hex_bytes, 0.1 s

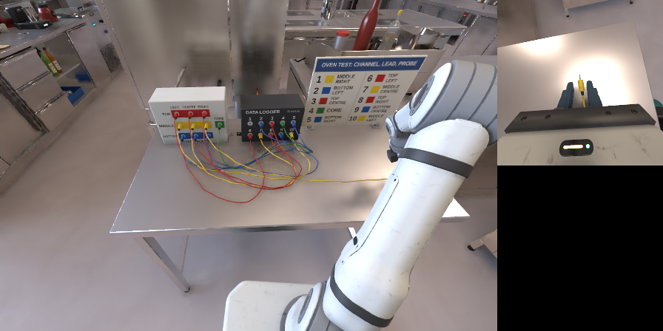R 566 535 502, 50 86 -2, -5 0 -100, 24. Base. Head 3 46. Camera 591, 0 72 70, 100 0 0

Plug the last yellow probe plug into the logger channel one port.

7E08018518237FF7C4C71800800800800800
